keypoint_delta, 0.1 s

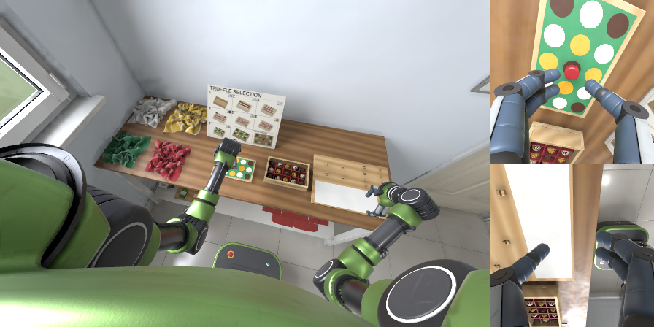R 533 767 237, 0 100 0, -16 0 -99, 60, tips 0 -39 146, 12 38 147, -12 38 146. L -62 837 488, 0 100 0, 0 0 100, 32, tips 0 25 145, 12 -24 146, -12 -24 147. Base. Camera 1709, 0 87 49, 100 0 0

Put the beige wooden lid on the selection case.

R500500500500500504499500496t500500500i500501500m500501500 L500503500499500505499500496t500500500i500501500m500500500 B500500500
